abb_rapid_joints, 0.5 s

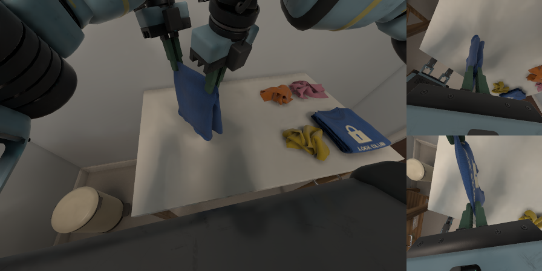R joints 138 32 -82 110 -79 93 50, 462 -90 1090, 21 11 -97, 50 -87 1, 8. L joints 135 -9 -88 28 113 -109 -107, 582 -19 1087, -23 -12 -97, 50 -86 -1, 8. Torso joints 387. Base. Head -11 54. Camera 193 -14 1280, 57 -12 -81, -20 -98 0
T_ROB_R: MoveAbsJ [137.7,32.4,-81.6,110.2,-78.6,93.0,49.8], vmax, fine, tool0;
T_ROB_R: g_MoveTo 8.0;
T_ROB_L: MoveAbsJ [134.8,-9.3,-87.9,28.0,112.7,-109.3,-106.8], vmax, fine, tool0;
T_ROB_L: g_MoveTo 7.5;
Set_torso [386.9];
Set_base [0.0,0.0,0.0];
Set_head [-11.5,54.3];

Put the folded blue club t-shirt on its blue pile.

T_ROB_R: MoveAbsJ [135.6,34.8,-80.0,104.7,-78.7,94.0,29.4], vmax, fine, tool0;
T_ROB_R: g_MoveTo 5.5;
T_ROB_L: MoveAbsJ [134.9,-6.6,-86.6,30.7,112.3,-105.8,-94.1], vmax, fine, tool0;
T_ROB_L: g_MoveTo 5.8;
